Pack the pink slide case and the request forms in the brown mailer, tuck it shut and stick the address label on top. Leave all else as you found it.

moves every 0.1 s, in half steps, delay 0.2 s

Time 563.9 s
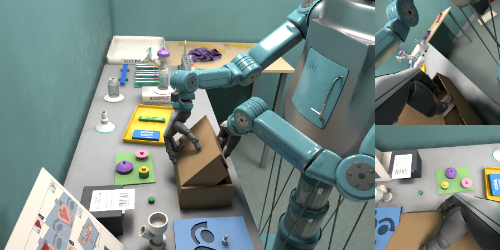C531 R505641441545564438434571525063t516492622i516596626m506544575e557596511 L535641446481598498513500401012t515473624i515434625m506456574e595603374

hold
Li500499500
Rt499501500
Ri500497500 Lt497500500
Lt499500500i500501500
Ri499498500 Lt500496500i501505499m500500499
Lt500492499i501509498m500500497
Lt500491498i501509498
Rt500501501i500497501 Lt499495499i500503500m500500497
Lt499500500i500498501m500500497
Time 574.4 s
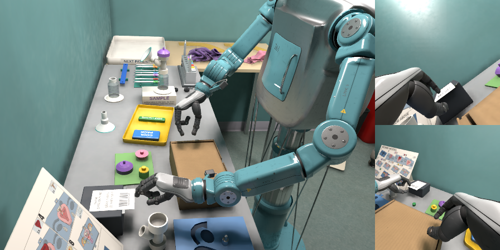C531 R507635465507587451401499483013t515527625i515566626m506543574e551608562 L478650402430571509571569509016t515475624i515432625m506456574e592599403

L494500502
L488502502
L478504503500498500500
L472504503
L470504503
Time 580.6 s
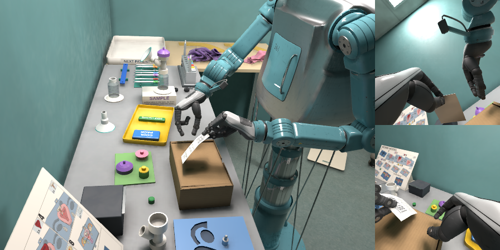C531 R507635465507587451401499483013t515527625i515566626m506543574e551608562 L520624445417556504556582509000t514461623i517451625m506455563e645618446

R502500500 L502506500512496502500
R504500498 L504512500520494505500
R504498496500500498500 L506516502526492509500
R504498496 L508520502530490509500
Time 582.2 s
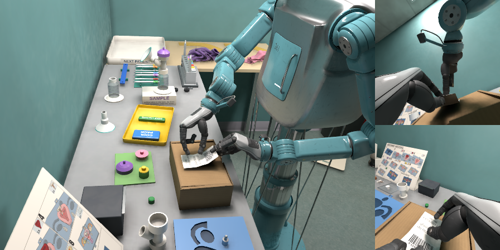C531 R512642446508587451401500484013t515527625i515566626m506543574e548600546 L528641447414551508551582527000t515461623i517451625m506455563e649616440

R500522498e496496496 L500508500494502498500
R500516500e496496498 L500504500
R500514502502500498500e494494498
R500512502502500498500 L500500502498500500500
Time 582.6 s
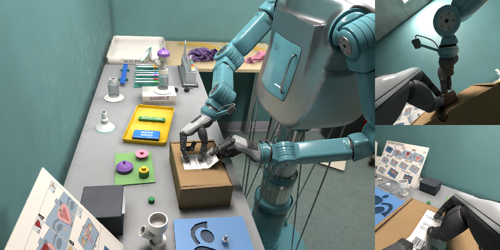C531 R512646444508586450401500484013t515527625i516566626m506543574e547598544 L529644446416553507553582520000t515461623i517451625m506455563e649615438

Ri499502500
hold
Ri499503500
Lt506490496i501509496
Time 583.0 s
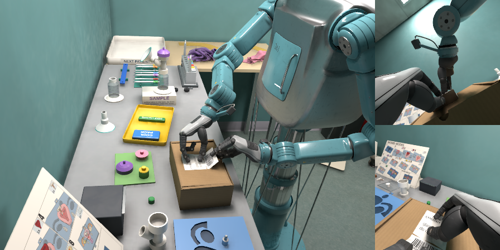C531 R512646444508586450401500484012t515527625i516565625m506543574e546597544 L529644446416553506553582519000t515461623i517451625m506455563e649616438

R502512502 L498496500t502497499i500503499
Re496494498 L496492500t500501500i500499500
Ri498503501 L494492500t500501500i500499500
R500514502e494492498 L496492500t501501500i500498500
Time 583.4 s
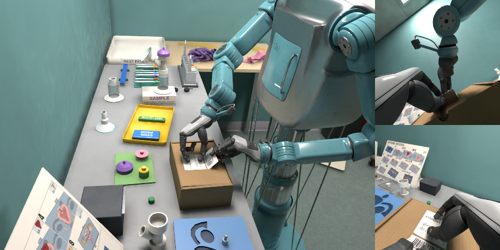C531 R512647444508586450401500484012t515528624i516566625m506544574e546597544 L528644446416553506554582519000t515461623i517450625m506455563e649616438

L500494500t501502500i500497500
L502494500t501505500i499492500m500500502
R502514504502500500500i499504501 L504492500t502506500i499491500
L508490500t502505500m500501507
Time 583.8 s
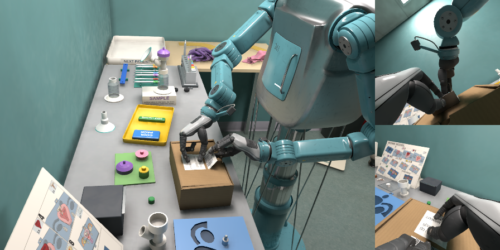C531 R512647444508586450401500484012t515527624i515565625m506543574e544595544 L528642447416553506553582519000t514466624i517448625m506455563e649616438

R502514502502500500500i499505501 L510486502i499496501m500501504
R500514502502500502500 L512486502m500501506
Ri498506501 L514486502t503496499m500500505
R498516504500502504500 L516484503t504494499m500500505
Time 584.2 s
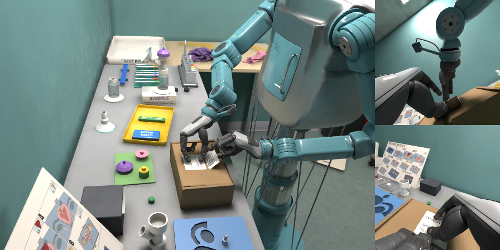C531 R513647444507586450401498483012t516526625i515564625m506543574e544595544 L529641447416553506553582519014t513476625i516439626m506456568e650615439

Rt497502499i498507501 L514484504t505493499m500500502
Rt497503499 L512486502t505491499m500500501
Rt496504499 Lt505489498
Rt497504499i500504501 L506492500t505488498
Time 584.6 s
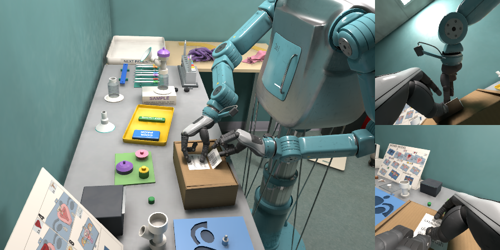C531 R513647444506586449401496483015t517524625i515565625m506543574e545596544 L531639447416553506553582519016t513478625i515439626m506457574e653614440

Rt498507499i501497500m500500499 Lt505487497
Rt498511498i501493499m500500497 Lt505487497
Rt498513497i501490497 Lt501495499
R498516504502500502500t498509498i500493498m500500497 Lt497502501
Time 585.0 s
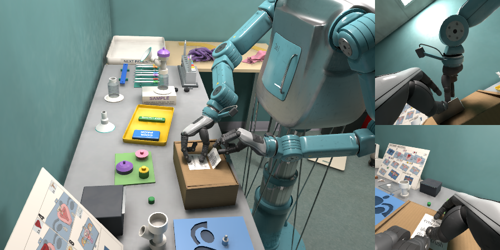C531 R513647444505586449401496484012t518527624i516564625m506543574e545596544 L532637447415553506553583519006t517469624i515439626m506456574e653613440

R498516504502500504500t498502500i500499500m500500497 L498502498500500498500t497502502
Rt497497501i499503501m500500497 L496498498502500492500t498501501
R498514502502502502500t497496501i499505501m500500497 L496494498503500484500
Rt497494502i499506502 L496492500503500480500
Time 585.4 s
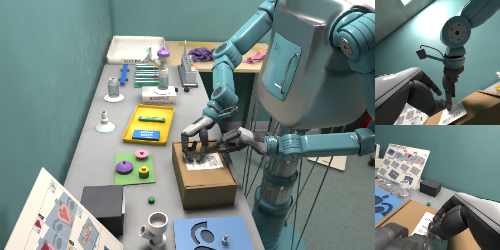C531 R513647444504586449402495483000t519536622i517556623m506544569e545596545 L532637447416554507554582519005t516468625i515439626m506456574e654613440

Ri499506502m500501500 L496492498503500478500
Rt497494502i499506502m500500502 L496490498503500478500
Rt497493502m500500503 L498490498503500480500
L498490498503500484500
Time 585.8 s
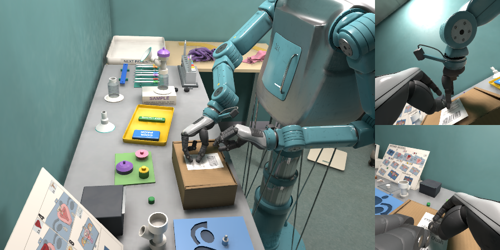C531 R513647444503586449402494484001t519535623i516558624m506544568e545596544 L532636447425565508565573521005t515468625i515439626m506456574e655614450

Rm500500502 L500492498502500490500
Ri499506501m500500502 L500496498500500494500
hold
Rt497493501m500500502 L498500498
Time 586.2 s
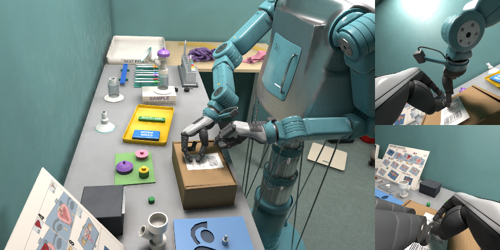C531 R513647444503586449402494484001t519535623i516559624m506544571e545596544 L532634447432572509572565522005t515468625i515439626m506456574e653615462

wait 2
R500516502502500500500
Ri499505502 L498500500
L498500498
hold
L498500498
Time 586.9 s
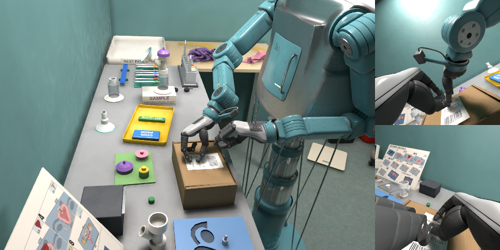C531 R512647444503586449402493484003t519534622i516560624m507544573e545596544 L532634447432573509573565522005t515468625i515439626m506456574e652615463

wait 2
R502510504 L508504492e513496482
R502502504 L519506483e527490463
R506492502502500496500 L537504467e540480445
R512484502502500494500 L547502454
